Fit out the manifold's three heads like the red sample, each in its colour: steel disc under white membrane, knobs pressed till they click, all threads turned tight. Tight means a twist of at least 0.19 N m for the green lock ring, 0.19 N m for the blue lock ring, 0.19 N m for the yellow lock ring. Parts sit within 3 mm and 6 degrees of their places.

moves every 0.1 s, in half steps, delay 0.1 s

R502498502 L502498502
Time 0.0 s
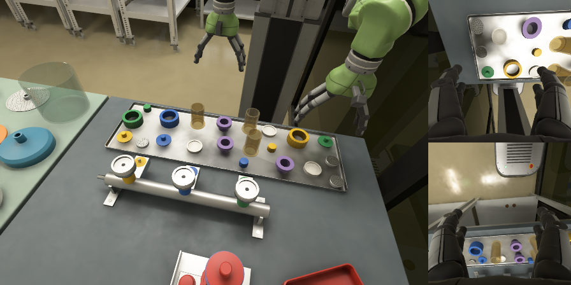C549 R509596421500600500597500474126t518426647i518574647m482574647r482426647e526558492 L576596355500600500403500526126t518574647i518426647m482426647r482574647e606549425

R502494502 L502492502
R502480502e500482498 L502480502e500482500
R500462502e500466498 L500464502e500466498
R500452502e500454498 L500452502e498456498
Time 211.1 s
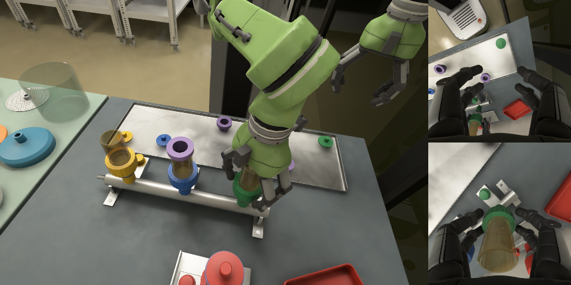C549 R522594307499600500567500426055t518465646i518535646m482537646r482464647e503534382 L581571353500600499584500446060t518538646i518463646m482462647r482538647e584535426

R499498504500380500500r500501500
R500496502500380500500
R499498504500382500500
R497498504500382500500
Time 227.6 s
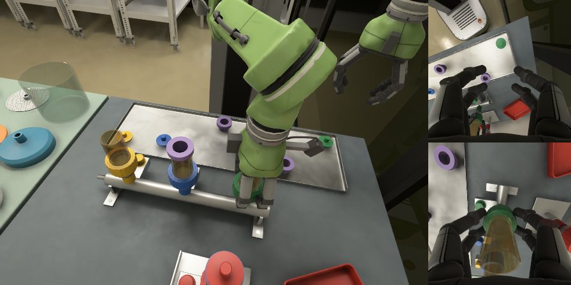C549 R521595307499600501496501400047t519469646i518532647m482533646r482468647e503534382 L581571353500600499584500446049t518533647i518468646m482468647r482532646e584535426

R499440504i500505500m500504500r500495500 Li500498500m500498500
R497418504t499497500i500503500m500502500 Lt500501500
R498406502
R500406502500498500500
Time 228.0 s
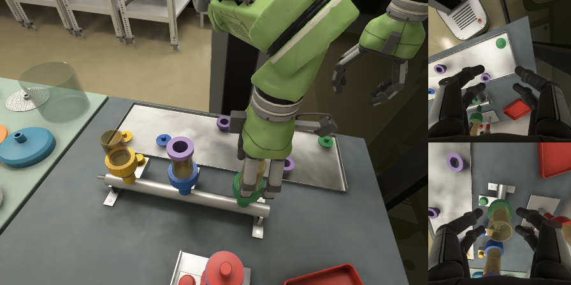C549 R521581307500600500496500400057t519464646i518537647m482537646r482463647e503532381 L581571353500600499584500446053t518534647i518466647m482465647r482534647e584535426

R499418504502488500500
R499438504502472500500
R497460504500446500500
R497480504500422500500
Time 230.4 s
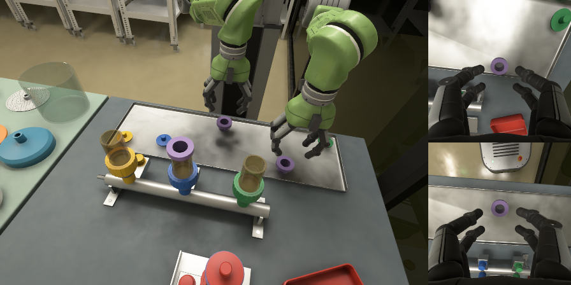C549 R513603375499600500599501490058t518463646i518537647m482537646r482463647e488557446 L552603338501600500600499491053t518534647i518465647m482465647r482534647e574552412

R500524502t500502500i500497500m500497500r500503500 L500524502t500497500i500503500m500503500r500496500
R500550502t500505500i500495500m500495500r500505500 L500550500t500495500i500505500m500505500r500494500
R500568502 L500568500t500495500m500505500
R500568500t500504500i500495500m500495500r500505500 L500566500t500495500i500505500m500505500r500494500
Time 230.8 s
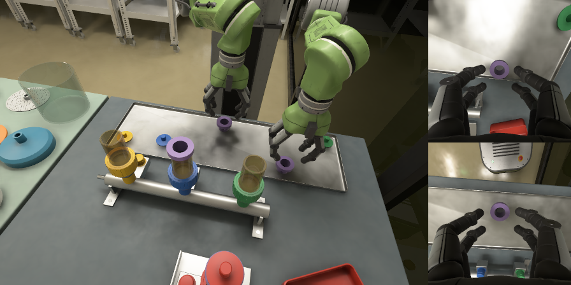C549 R513610375499600500599501490052t518466646i518534647m482535646r482466647e487560446 L552610338501600500600499491047t518531647i518468647m482468647r482531647e574554412

R500552502t500504500i500495500m500495500r500505500 L502552502t500494500i500505500m500505500r500494500
R502530502t500504500i500495500m500495500r500505500 L502528502t500494500i500505500m500505500r500494500
Rt500504500i500495500m500495500r500505500 L502510502t500494500i500505500m500505500r500494500
Rt500504500i500495500m500495500r500505500 Lt500494500i500505500m500505500r500494500
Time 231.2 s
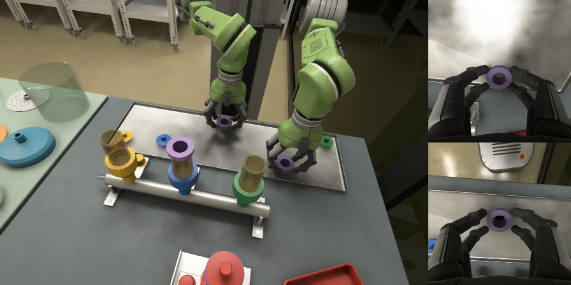C549 R513620375499600500599501490042t518471646i518529647m482529646r482471647e487563447 L552619338501600500600499491035t518524647i518474647m482474647r482524647e574557412

Rt500504500i500495500m500495500r500505500 Lt500497500i500505500m500505500r500494500
R500500502t500504500i500495500m500496500r500505500 Li500501499m500501499r500498499
Rt500504500i500495500m500496500r500505500 L500500502t500494498i500507498m500508498r500492497
Rt500504500i500495500m500501500r500505500 L500496502t500490496i500514495m500514495r500486494
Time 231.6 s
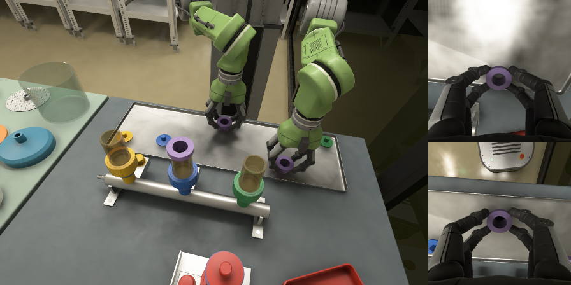C549 R513620375499600500599501490032t518476646i518523647m482524646r482477647e487563447 L552619338500600499600499491031t518522647i518475647m482475647r482521647e574557412

Rt500501500i500496499m500497499r500504499 L500482502t500487495i500518494m500519494r500482493
R500496502t500505498i500490497m500490497r500510497 L496466497
R500478502t500509497i500485494m500484495r500514495 L489448492r500484495
R498458500t500507498i500488496m500488497r500511496 L481436482
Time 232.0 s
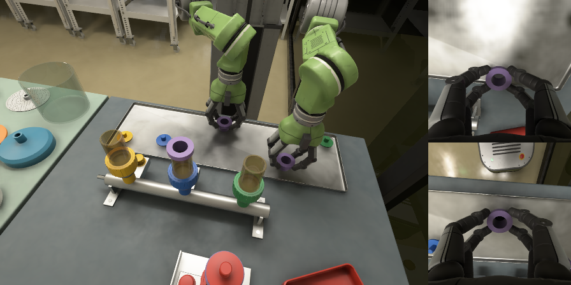C549 R513618375499600500599501490029t518477646i518522646m482523646r482478647e487563447 L551613337500600499600500491028t519520646i518477646m482477646r482519646e573555411

R489438492t500507498r500511496 L471426474m500516495
R478426479r500512496 L464420468r500484494
R456418458t500508498i500488497m500488497r500513496 L461412463
R437418440t500509497i500487496m500486496r500515495 L463412464
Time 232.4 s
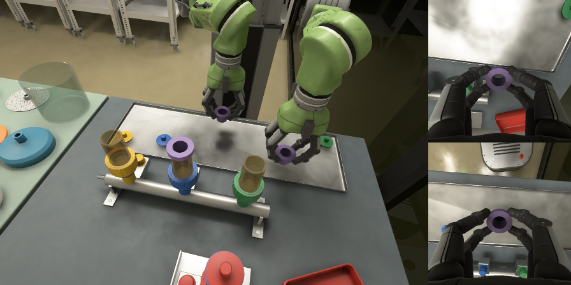C549 R508604370499600499599501490028t519477646i518521646m482523646r482478646e488558443 L544597330501600499600499491028t519520646i518477646m482477646r482519646e569547403

R424420425t500510497i500485495m500485495r500516494 L463412464
R418426420 L461414463
R417428418 L461418463
R415428419e492466449 L463424464e473430454
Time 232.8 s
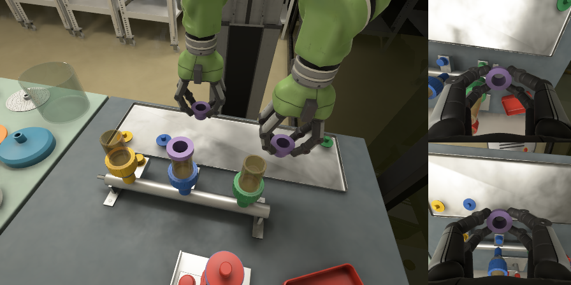C549 R492588353500600500599500490027t519478646i518521646m482522646r482479646e487548427 L536579322501600499600499491028t519520646i518477646m482477646r482519646e563534393

R415428419 L462432466
R417428420e471420412 L462442466e485464474
R417432420e483446452 L464458466e474450458
R418438420e462434415 L465470464e485464474
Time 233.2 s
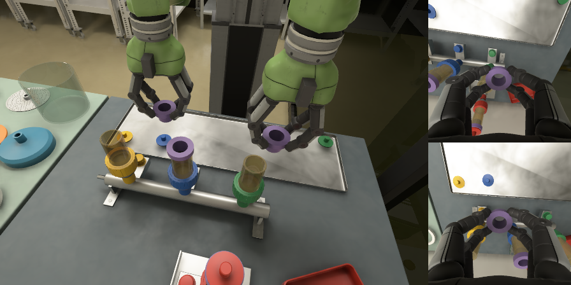C549 R476575338500600500599500490027t519478646i518521646m482522646r482479646e483538414 L529569315500600499600499491028t519520646i518477646m482477646r482519646e559525386

R422452423500500500500e461444412 L464484468e476452460
R429466430e463450423 L467496471e476456467
R447484448 L478500477
R470496469 L488506489
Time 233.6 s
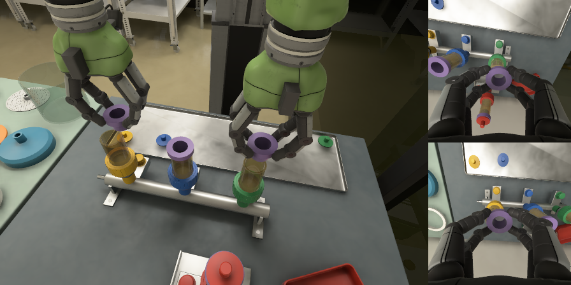C549 R460567322500600501599500490027t519478646i518521646m482522646r482479646e476525397 L522566308501600500600499491028t519520646i518477646m482477646r482519646e553515379

R490504490 L498508500
R502508500 L503508505
hold
R504502503
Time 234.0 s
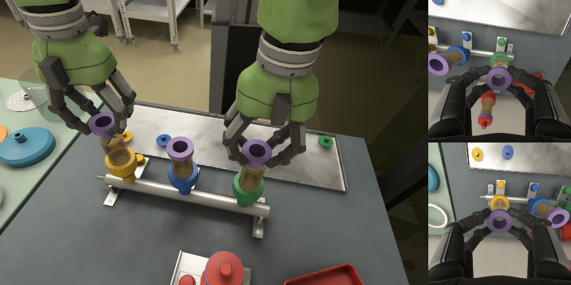C549 R457568319500600500599500490027t519478646i518521646m482522646r482479646e473525393 L521568306501600499600499491028t519520646i518477646m482477646r482519646e552514377

hold
hold
hold
hold
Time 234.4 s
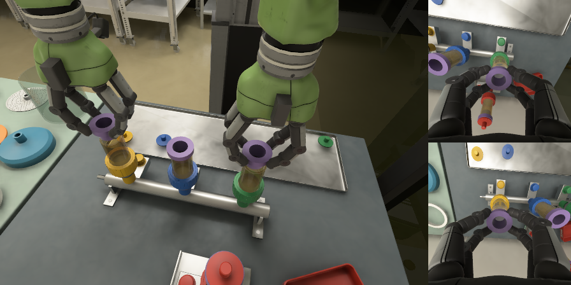C549 R457568319500600500599500490027t519478646i518521646m482522646r482479646e473525393 L520568306501600499600499491028t519520646i518477646m482477646r482519646e552514377

R505496505
R507496506 L507496506
hold
L505498505
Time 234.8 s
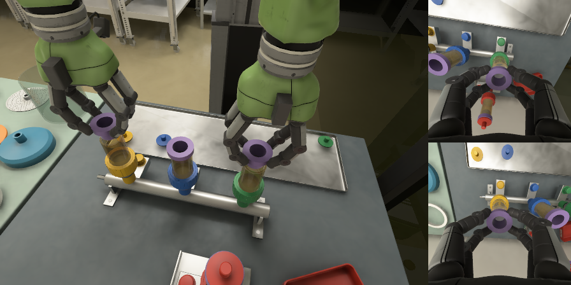C549 R458568320500600500600500490027t519478646i518521646m482522646r482479646e473525393 L521568306501600499600499491028t519520646i518477646m482477646r482519646e552514377

hold
hold
R502506502t499509497i501485494m501485495r501515495 L504504503
R502514502 L506514501
R504524503 L506524501
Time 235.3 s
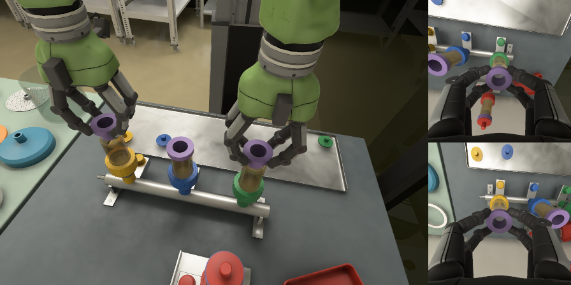C549 R458569319500600500600500490027t519478646i518521646m482522646r482479646e474525393 L521569306501600499600499491028t519520646i518477646m482477646r482519646e553515377

R504528501 L504528503
R504526503i501485495m501485495r501515495 L503524505
R502516502 L503516505
Ri501485495m501485495r501515495
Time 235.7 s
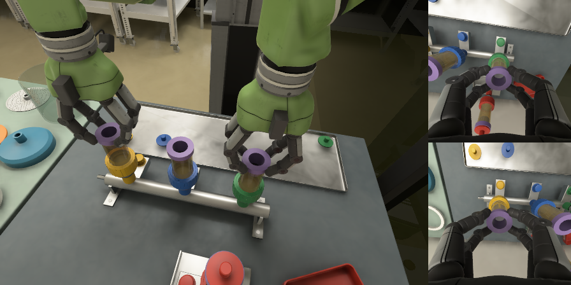C549 R458574319500600500600500490027t519478646i518521646m482522646r482478646e474529394 L521574306501600500600499491028t519520646i518477646m482477646r482519646e553517377

Ri501485495m501485495r501515495
Ri501485495m501485495r501515495 L503500505
Ri501485495m501485496r501515495 Li501517495m501517495r501484495
Ri501485495m501485496r501515495
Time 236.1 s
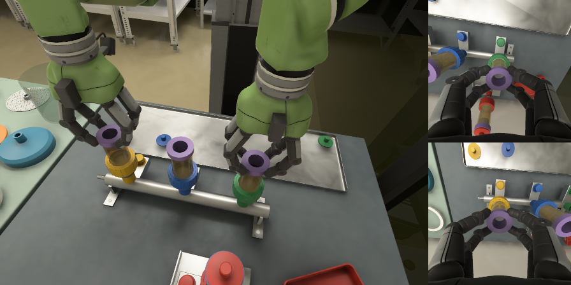C549 R458575319500600500600500490027t519478646i518521646m482522646r482478646e474529394 L521575306500600499600499491027t519520646i518477646m482477646r482519647e553518377

Ri501485495m501485495r501515495
Rt500505499i501492498m501492498r501508498 Lt500495499i501508498m501508498r501492498
Rt500499500i500499500m500499500r500501500 Lt500499500i500499500m500499500r500499500
Ri500501500m500501500r500499500 Lt500501500r500501500
Rt500498500i500502500m500501500r500499500 Lt500501500i500498500m500499500r500501500
Rt500498500i500502500m500502500r500498500 Lt500502500i500499500m500499500r500502500
Rt500497500i500503500m500503500r500498500 L504498503t500503500i500498500m500498500r500503500
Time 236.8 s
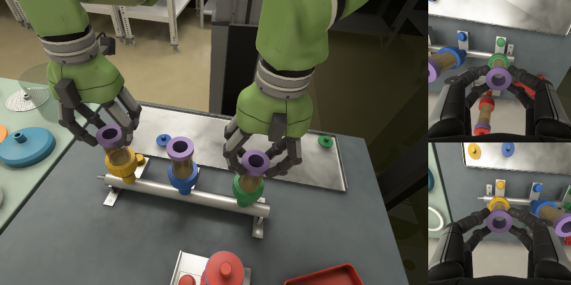C549 R458575319500600500600500490031t519476646i518523646m482524646r482476646e474529394 L521575306501600499600499491032t519522647i518475646m482475646r482521647e553518377

R502490502t500494500i500507500m500506500r500494500 L504490503t500508500i500493500m500493500r500509499
R504478503m500505500 L504476503t500508500i500493500m500493500r500509499
R503468505t500497500 L503466505t500505500i500496500m500496500r500506500
R503466507m500501500 L507458507i500501500m500501500
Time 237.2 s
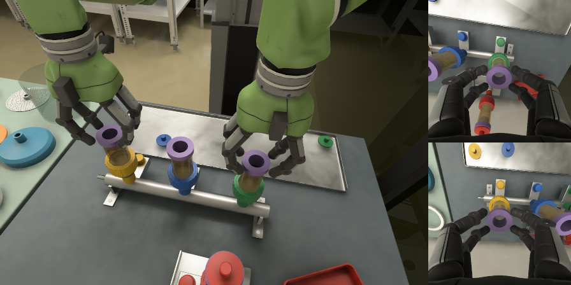C549 R457574319500600500600500490042t519471646i518528646m482529646r482472647e474528394 L521573306500600500600499491043t519529647i518470646m482470647r482528646e553517377

R499468514 L518466520i500502500m500502500
R494476527 L538482534
R489488543 L561502553500498500500
R487498554 L578516569500496500500
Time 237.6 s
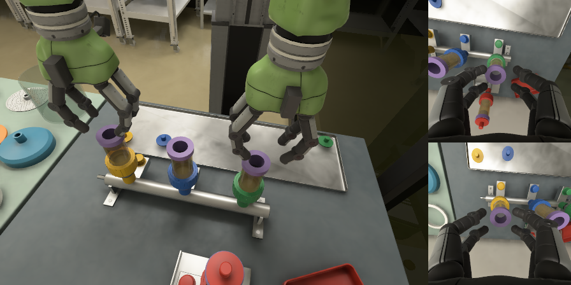C549 R457568322500600499600500490044t519470646i518530646m482530646r482470647e473526395 L524567309500600499600500491045t519530647i518470646m482470647r482530647e555518380

R485510562 L590528580
R483522564 L593538582502496498500
R481532563 L593546582
R481544561 L591554582502496498500
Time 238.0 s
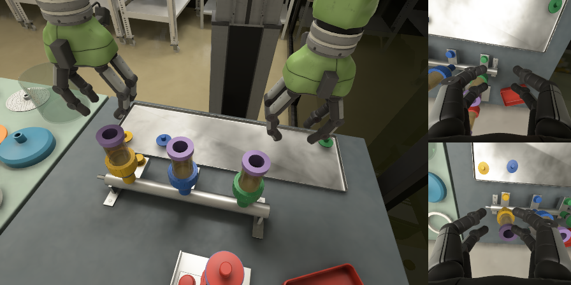C549 R453571335500600499600500490044t519470646i518530646m482530646r482470647e473532408 L544573326500600498600500494045t519530647i518470646m482470647r482530647e569535400

R481554561 L592558580
R481560561 L592560580502496498500
R481564561 L594560581502496498500e543540588
R483566564 L593560582502496498500
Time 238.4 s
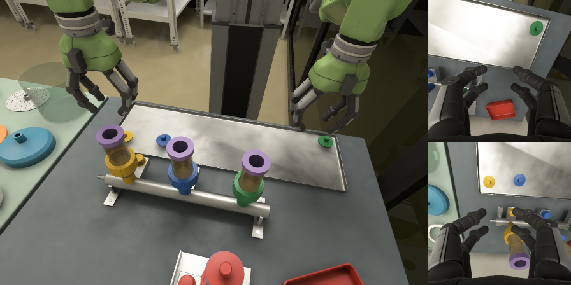C549 R449581346500600499600500490044t519470646i518530646m482530646r482470647e474538417 L560584341500600499600500496045t519530647i518470646m482470647r482530647e577544414

R483564564 L591558582
R481560561 L589556582502496498500
R482556556 L581550574
R484548546 L567542561500496498500
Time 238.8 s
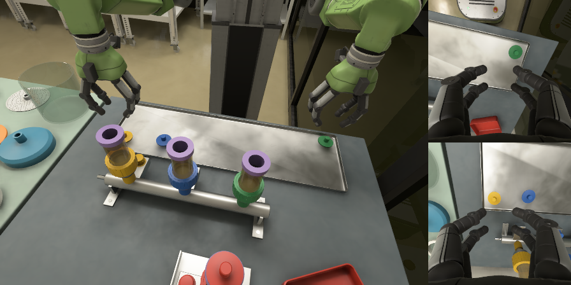C549 R445594359500600499599500490044t519470646i518530646m482530646r482470647e476547428 L578595357500600499600500499045t519530647i518470646m482470647r482530647e583551433

R489536532 L547532540
R494524517e505506515 L526520522
R498514508e503500507 L511510508
Re502498502 L503504505
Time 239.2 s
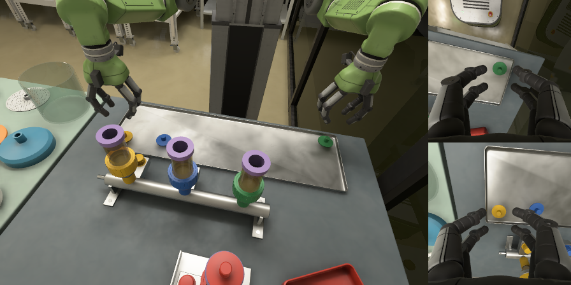C549 R442602366500600499600500490044t519470646i518530646m482530646r482470647e477551434 L589602366500600499600500500045t519530647i518470646m482470647r482530647e585554443

L502502502500500500500
hold
hold
hold
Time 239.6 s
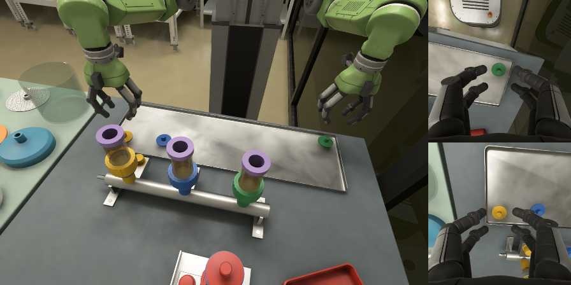C549 R442603366500600500600500490044t519470646i518530646m482530646r482470647e477551434 L589603367500600499600500500045t519530647i518470646m482470647r482530647e585554443

L500498502
R498498500 L498500500
L498500500
R500500500
hold
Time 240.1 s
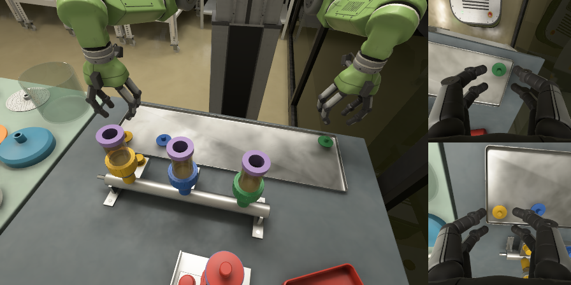C549 R442603366500600500600500490044t519470646i518530646m482530646r482470647e477551434 L589603366501600499600499500045t519530647i518470646m482470647r482530647e585554443

hold
R499524504t500502500i500497500m500497500r500503500 L500526502t500497500i500502500m500503500r500497500
R499552504t500504500i500495500m500495500r500505500 L500552502t500495500i500504500m500505500r500495500
R500570502 L500570502t500495500i500504500m500505500r500495500
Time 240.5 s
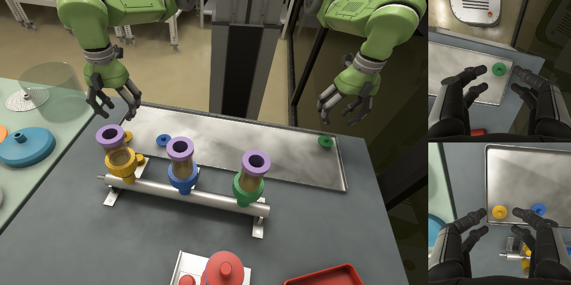C549 R442605366500600500600500490044t519470646i518530646m482529646r482470647e477552434 L589605366501600499600499500044t519530647i518470646m482471647r482530647e585555443

R500570500t500504500i500495500m500495500r500505500 L502568500t500495500i500504500m500505500r500495500
R500554502t500504500i500495500m500495500r500505500 L502552502t500495500i500504500m500505500r500495500
R502530502t500504500i500495500m500495500r500505500 L501530504t500495500i500504500m500505500r500495500
R502510502t500504500i500495500m500495500r500505500 L500512502t500495500i500504500m500505500r500495500
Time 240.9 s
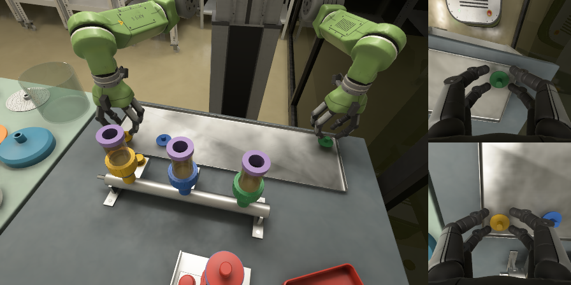C549 R442619366500600500600500490033t519475646i518524646m482524646r482476647e477556434 L589618366501600500600499500033t519523647i518475646m482477647r482524647e585560444

Rt500504500i500495500m500495500r500505500 Lt500495500i500504500m500505500r500495500
Rt500504500i500495500m500495500r500505500 Lt500495500i500504500m500505500r500495500
Rt500504500i500495500m500495500r500505500 Lt500495500i500504500m500505500r500495500
Rt500504500i500495500m500495500r500505500 Lt500495500i500504500m500505500r500495500
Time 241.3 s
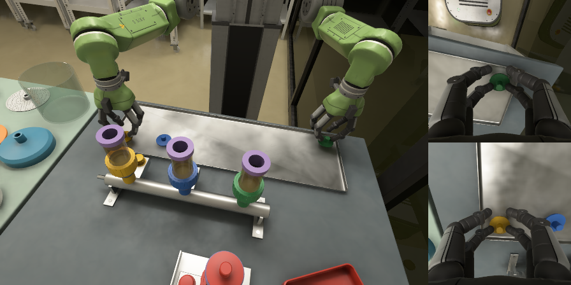C549 R442620366500600500600500490022t519480646i518518646m482518646r482482647e477557435 L589620366501600499600499500022t519517647i518480646m482482647r482518647e585560444

Rt500504500i500495500m500495500r500505500 Lt500495500i500504500m500505500r500495500
Rt500504500i500495500m500495500r500505500 Lt500495500i500504500m500505500r500495500
Rt500504501i500495500m500499500r500501500 Lt500495500i500504500m500501500r500499500
Rt500504501i500495500m500501500 Lt500495500i500504500
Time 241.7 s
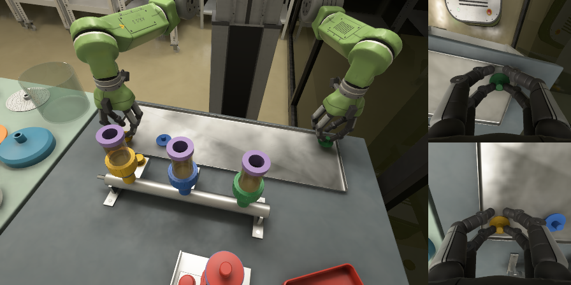C549 R442620366500600500600500490012t519485646i518513647m482514647r482486647e477557435 L589620366501600499600499500011t519511647i518484646m482486647r482514647e585560444

Rt500504500i500495500m500500499r500500499 L502500502t500495500i500504500m500500499
Rt500506500i500495500 Li500504500
Rt500506500i500495500 L502498502i500504500
L500484502i500504500
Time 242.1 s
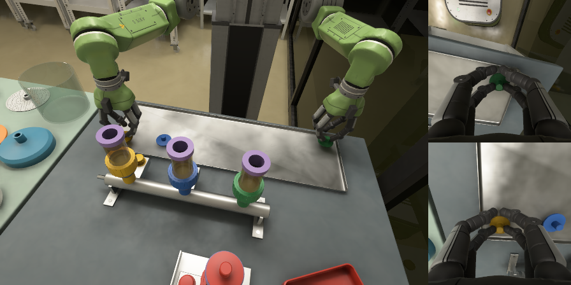C549 R442620366500600500600500490001t519490647i518507647m482514647r482486647e477557435 L589620366501600499600499500001t519505647i518488646m482486647r482514647e585560444

R500496502t500502499i500497498m500496499r500504499 L498468502i500504500
R500478502t500502498i500495497m500495498r500506498 L489452494i500505500
R502456502 L477442481i500505500
R503436495t500504498i500494498m500494498r500506498 L454432464t500496498i500505497m500505498r500493497
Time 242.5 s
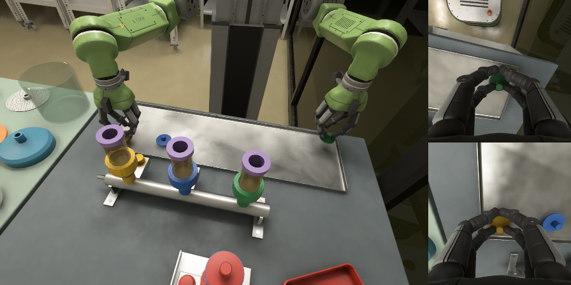C549 R442619366500600500599500490000t519493647i518506647m482514646r482487646e477556435 L588614366501600499600499500000t519505647i518491647m482486647r482514647e585559443

R507422485i500494498 L435426448i500504497
R513410466 L420424434t500495498i500504497m500506498r500493498
R518404453 L413422429
R522398443 L411420429
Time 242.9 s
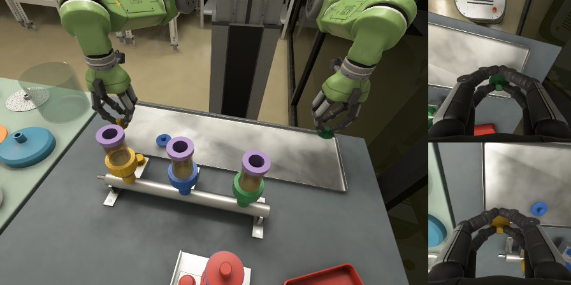C549 R443603362499600499599501490000t519493646i518505646m482513646r482487646e476551431 L576600356501600499600499500000t519505646i518492646m482486646r482512646e583553431

R525396440 L412422431
R525398440 L412422431
R525404440 L412422431
R525414440t500503499i500495498e494430440 L412426431e472468449
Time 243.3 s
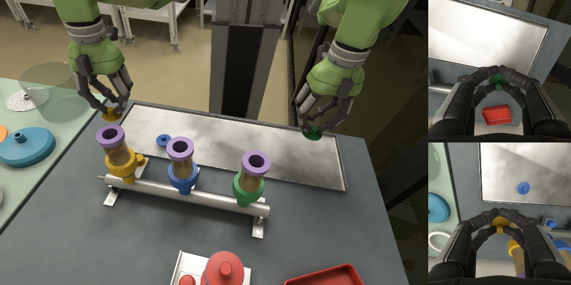C549 R448582349499600500599501490000t519493646i518505646m482513646r482487646e474540420 L557584340501600500600499500000t519504646i518492646m482486646r482512647e575543412

R525424438 L412432431
R527440438e500440443 L413442429
R527456440e501470467 L413450429i500504498e445422421
R524474444e500470449 L418466434t500497498
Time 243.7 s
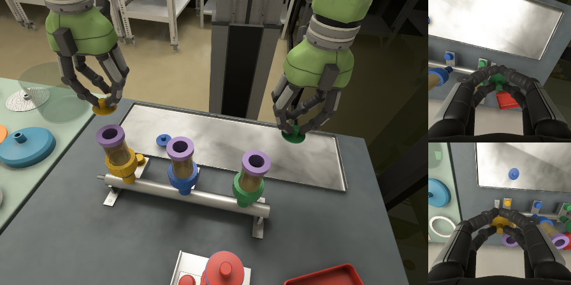C549 R453567336499600500599501490000t519493647i518505646m482513646r482487646e473527407 L538570325501600500600499500000t519504646i518492646m482486646r482512647e564530394

R523488450 L426478442
R518500463 L447492459
R513506478 L468500475
R507510493i500496498 L487508491
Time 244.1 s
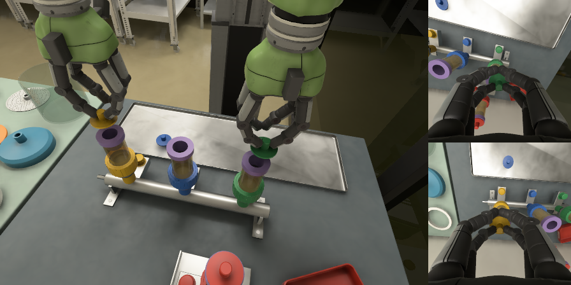C549 R457564325500600500599500490000t519493647i518505646m482513646r482487646e474522398 L522565312501600500600499501000t519504646i518492646m482486646r482512647e554518381

R504510501 L500508500t500498499
R503506505t500503498 L505506503
hold
hold
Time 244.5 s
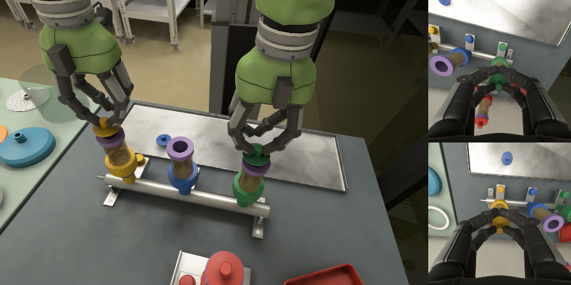C549 R458566324500600500600500490000t519493647i518505646m482513646r482487646e474524397 L520566311501600500600499500000t519505646i518492646m482486646r482512647e553518380

hold
Rt500502499
hold
hold
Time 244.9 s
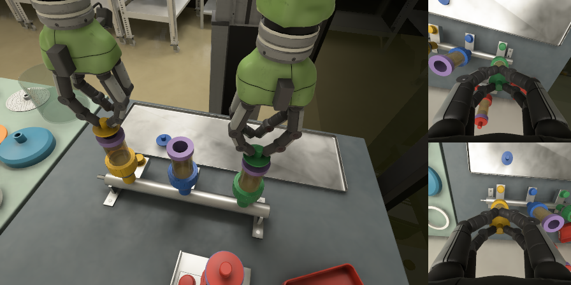C549 R458566324500600500600500490000t519492646i518505646m482513646r482487646e474524397 L520566310501600499600499500000t519505646i518492646m482486646r482512647e553518380

L505496505
R503498505
L505498505
hold
